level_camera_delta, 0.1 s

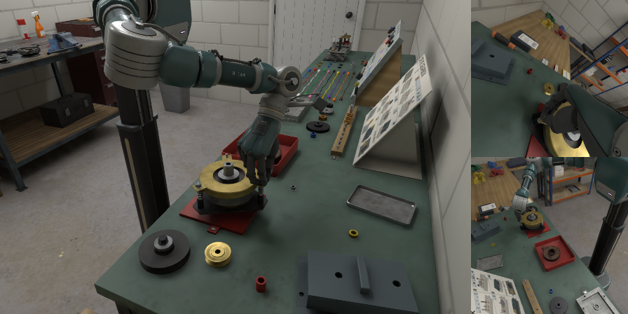R 54 414 606, 1 100 0, -57 0 -82, 0, tips 22 44 122, 24 54 125, 7 58 126, -10 43 56, -22 42 51. Base. Camera 534, -1 51 86, 100 2 0

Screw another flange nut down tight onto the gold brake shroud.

R497503503501516501500t495508497i498493497m499491496r500500500l500500500 B500500500
